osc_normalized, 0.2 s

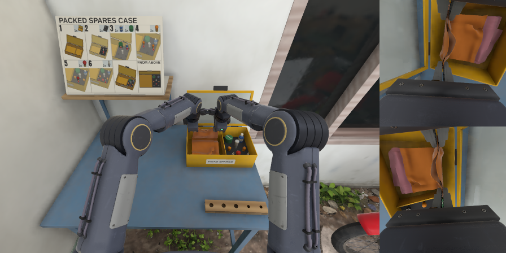R 668 -131 143, 37 8 -92, 93 0 37, 3. L 669 -22 142, 37 -8 -93, -93 1 -37, 3. Base. Head 0 41. Camera 58 0 697, 75 0 -66, 0 -100 0

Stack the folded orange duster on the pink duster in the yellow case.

[-0.036, -0.002, -0.023, 0.000, 0.000, 0.000, 0.90, -0.035, 0.003, -0.019, 0.000, 0.000, 0.000, 0.91, 0.000, 0.000, 0.000, 0.000, 0.000]
